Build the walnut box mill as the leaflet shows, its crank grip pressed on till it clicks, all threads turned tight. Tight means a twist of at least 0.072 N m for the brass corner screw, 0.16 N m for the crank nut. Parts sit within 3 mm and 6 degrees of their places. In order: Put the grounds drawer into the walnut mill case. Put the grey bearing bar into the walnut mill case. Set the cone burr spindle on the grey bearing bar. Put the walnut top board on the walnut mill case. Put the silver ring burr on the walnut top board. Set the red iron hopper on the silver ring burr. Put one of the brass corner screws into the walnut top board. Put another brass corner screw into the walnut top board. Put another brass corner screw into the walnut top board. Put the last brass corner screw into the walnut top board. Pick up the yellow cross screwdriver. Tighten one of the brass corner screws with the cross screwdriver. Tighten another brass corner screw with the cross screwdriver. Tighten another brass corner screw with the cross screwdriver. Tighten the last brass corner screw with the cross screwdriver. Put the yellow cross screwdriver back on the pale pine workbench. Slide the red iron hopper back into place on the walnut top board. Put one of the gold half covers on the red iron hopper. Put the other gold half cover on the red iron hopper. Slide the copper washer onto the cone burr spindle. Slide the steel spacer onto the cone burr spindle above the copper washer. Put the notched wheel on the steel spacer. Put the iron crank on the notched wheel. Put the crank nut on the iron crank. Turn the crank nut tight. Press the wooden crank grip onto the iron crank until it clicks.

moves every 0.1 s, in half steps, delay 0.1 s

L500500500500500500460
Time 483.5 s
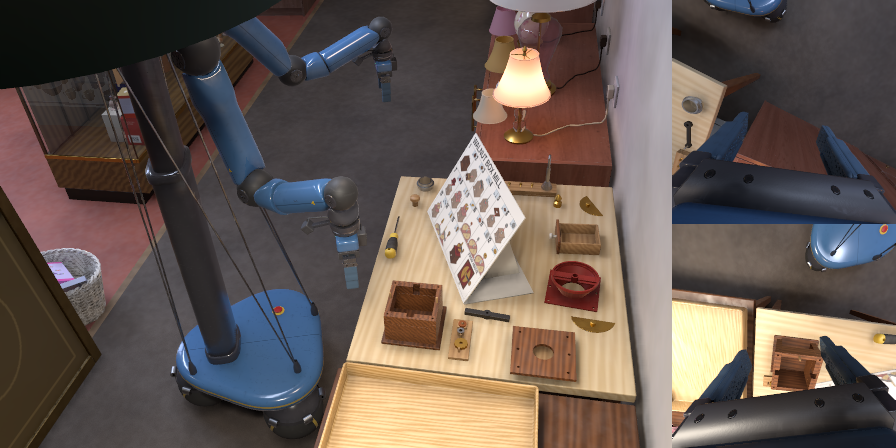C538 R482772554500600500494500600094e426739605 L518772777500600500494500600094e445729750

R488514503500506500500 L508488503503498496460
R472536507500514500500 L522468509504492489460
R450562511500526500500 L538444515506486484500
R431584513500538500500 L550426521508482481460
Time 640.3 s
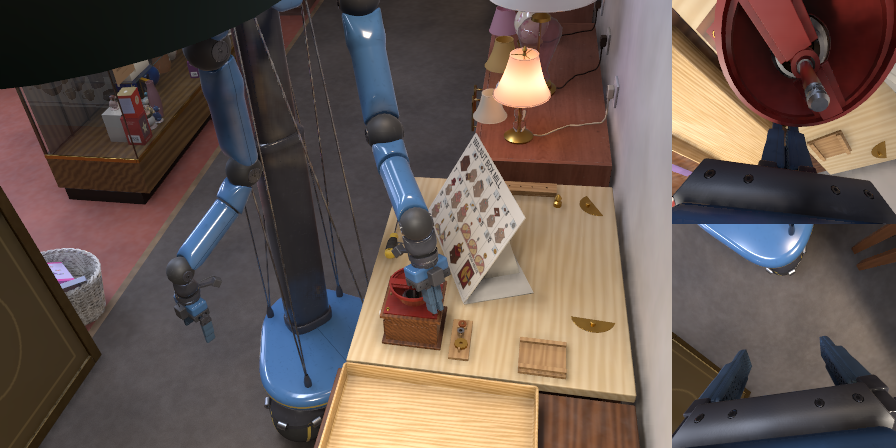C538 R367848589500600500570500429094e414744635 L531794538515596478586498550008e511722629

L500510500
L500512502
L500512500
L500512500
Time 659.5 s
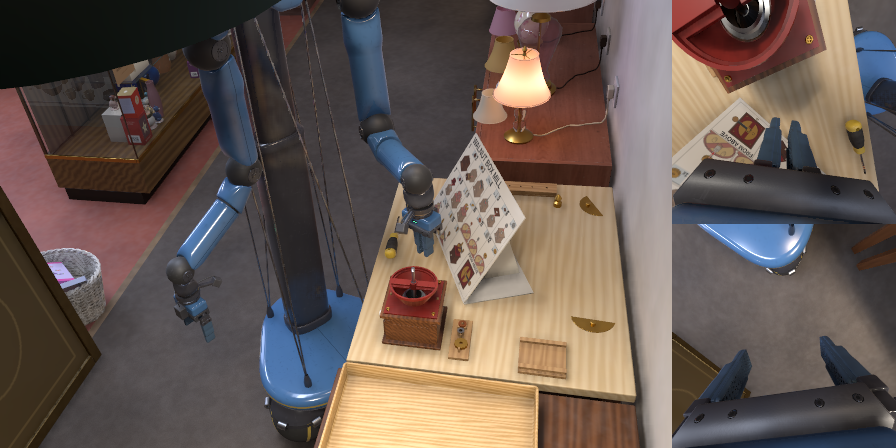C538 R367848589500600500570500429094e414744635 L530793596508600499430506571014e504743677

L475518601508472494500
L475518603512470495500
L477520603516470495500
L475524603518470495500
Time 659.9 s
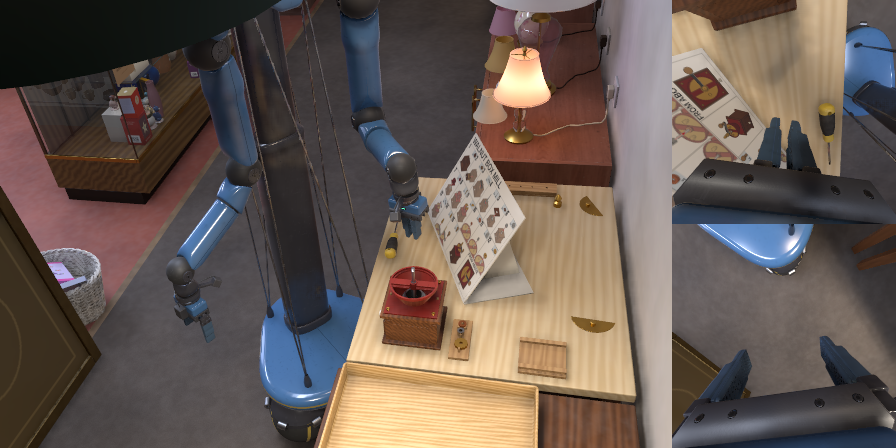C538 R367848589500600500570500429094e414744635 L524797619512599508416505554014e500744694

L475528603520470495500
L475530601522472495500
L475534599524474495500
L477540591524476495500
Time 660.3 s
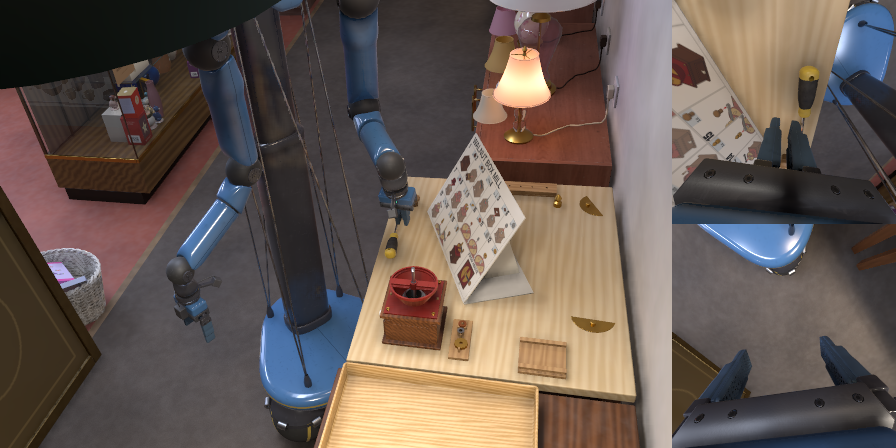C538 R367848589500600500570500429094e414744635 L519803642512596526406502535014e499742706

L482546575522480495500
L487546551518486497500
L495538526512492499500
L498526508506496500500
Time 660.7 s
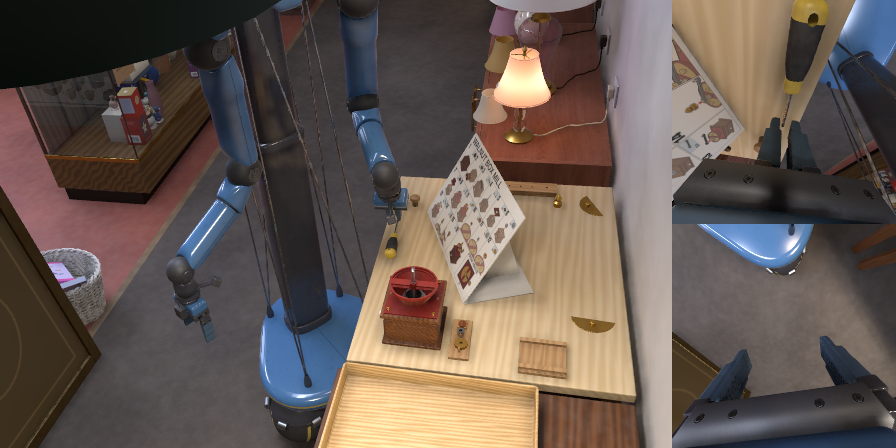C538 R367848589500600500570500429094e414744635 L515812656510590542402501522014e499742708

L500514502502498500500
L500504500
L500500500500500500500
hold
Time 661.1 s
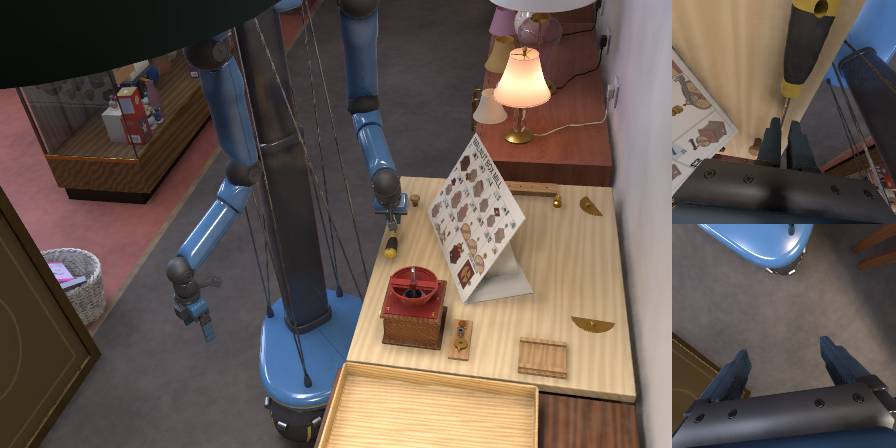C538 R367848589500600500570500429094e414744635 L515815657510589544402501521014e499742708

L500508498
L500522498
L500532500
L500536500
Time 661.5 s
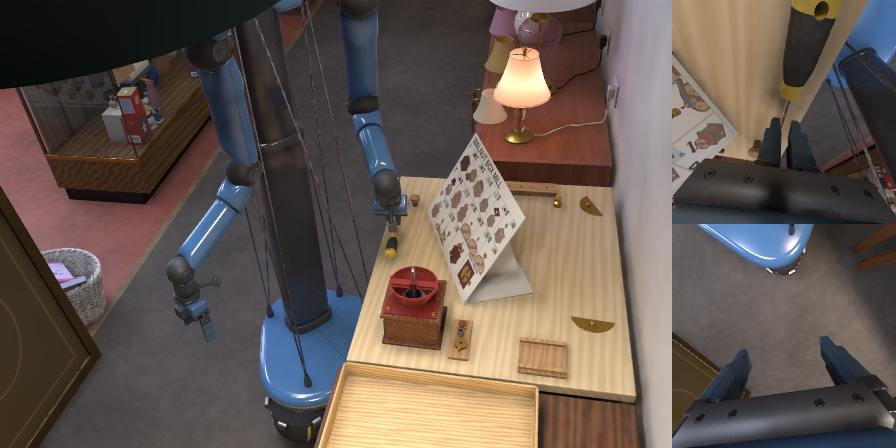C538 R367848589500600500570500429094e414744635 L515818656510589544402500521014e499742706

L500534500
L500526500
L500518500
hold
